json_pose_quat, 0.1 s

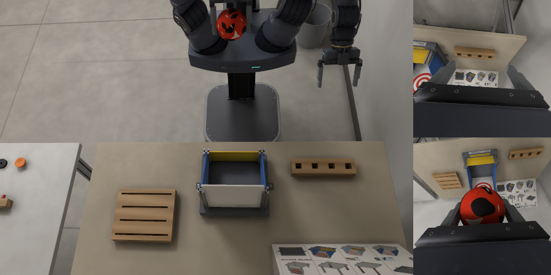R 410 -29 1377, 54 0 -84, 1 100 1, 81. L 378 334 1068, 58 0 -81, -1 100 0, 110. Base. Camera 1103 -4 2072, -45 -10 -89, -4 99 -9
{"right": {"position": [0.410, -0.029, 1.377], "rotation": [0.281, 0.004, 0.960, 0.003], "gripper": 0.081}, "left": {"position": [0.378, 0.334, 1.068], "rotation": [0.304, -0.003, 0.953, 0.002], "gripper": 0.110}, "base": [0.000, 0.000, 0.000]}

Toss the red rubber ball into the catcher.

{"right": {"position": [0.566, -0.030, 1.397], "rotation": [0.443, 0.002, 0.897, -0.001], "gripper": 0.110}, "left": {"position": [0.380, 0.334, 1.066], "rotation": [0.303, -0.003, 0.953, 0.001]}}
